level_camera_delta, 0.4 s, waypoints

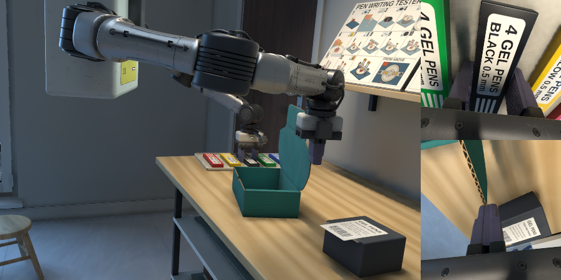R 261 238 998, 0 100 0, 100 0 7, 0. L 167 405 1621, 0 100 0, -97 0 -25, 42. Base. Camera 422, 1 21 98, 100 -6 0

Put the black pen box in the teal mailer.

R500500500500500500501 L500468496500500500497 B500500500
